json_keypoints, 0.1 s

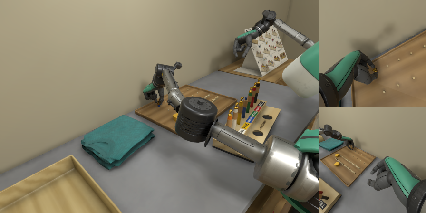R 613 -346 192, -20 54 -82, 94 34 0, 8, tips 15 30 124, 15 64 125, 6 44 74, -10 40 66, -22 39 59. L 793 66 34, 1 -17 -99, -100 -3 -1, 6, tips 15 -32 124, 16 -62 125, 7 -44 74, -10 -40 65, -21 -39 59. Base. Camera 117 637 489, 67 -57 -48, -68 -73 -7
{"right": {"points": [637.2, -410.5, 290.4, 600.1, -350.4, 192.3, 626.5, -340.7, 192.3], "thumb": [14.5, 30.4, 124.4], "index": [15.2, 63.5, 125.4], "middle": [6.3, 43.6, 74.0], "ring": [-10.0, 40.0, 65.7], "little": [-21.5, 38.9, 59.4]}, "left": {"points": [791.5, 86.4, 152.5, 779.8, 65.7, 34.1, 805.8, 66.3, 34.3], "thumb": [15.5, -31.7, 123.7], "index": [15.5, -61.7, 124.6], "middle": [6.5, -43.6, 74.1], "ring": [-9.7, -40.3, 65.4], "little": [-21.4, -39.2, 58.9]}, "base": [0.0, 0.0, 0.000]}

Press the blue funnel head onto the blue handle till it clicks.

{"right": {"points": [637.0, -410.1, 291.1, 600.1, -350.1, 193.1, 626.3, -340.5, 193.0], "thumb": [14.6, 30.8, 124.4], "index": [15.1, 62.9, 125.3], "middle": [6.4, 43.5, 74.0], "ring": [-10.1, 40.0, 65.8], "little": [-21.1, 39.1, 58.9]}, "left": {"points": [790.9, 86.4, 152.8, 777.6, 65.5, 34.5, 806.7, 66.2, 34.7], "thumb": [15.4, -29.4, 124.2], "index": [15.0, -64.2, 125.0], "middle": [6.5, -43.6, 74.7], "ring": [-9.7, -40.4, 65.7], "little": [-21.5, -39.4, 59.1]}, "base": [-0.1, 0.0, 0.000]}
